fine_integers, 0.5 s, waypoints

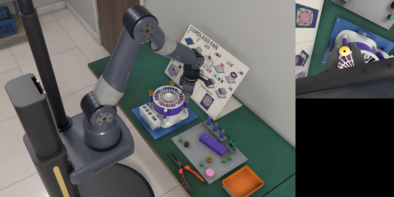R 482 -36 125, 0 0 -100, -77 -64 0, 31. Base. Camera -215 -755 1128, 38 58 -72, 84 -55 1
48224,-3603,12458,-28400,13408,66,3118,0,0,0

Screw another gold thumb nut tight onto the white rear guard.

48219,-3558,12380,-29627,10384,15,0,8,-13,0
